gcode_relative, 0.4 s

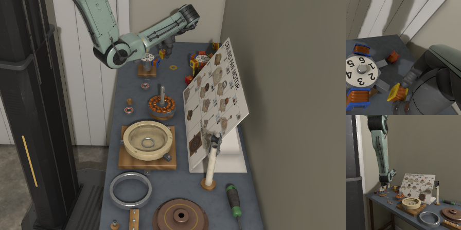R 272 426 71, -2 1 -100, -64 77 2, 11, tips 19 35 148, 21 76 150, 8 54 76, -13 51 68. Base. Camera 506 -1028 1019, -9 74 -66, 98 17 5

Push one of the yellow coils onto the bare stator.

G91 G1 X0.4 Y-1.9 Z-0.1 A0.0 B0.0 C0.0 S0.0
